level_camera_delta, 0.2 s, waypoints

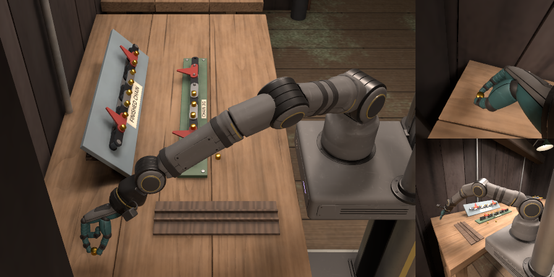R -247 937 672, -12 87 -48, -97 0 25, 4, tips 12 27 104, 13 49 105, 6 37 55. Base. Camera 984, 0 67 74, 100 0 0

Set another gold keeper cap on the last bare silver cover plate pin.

R519469556500498500496t500508498i501493498m500500500 B500500500
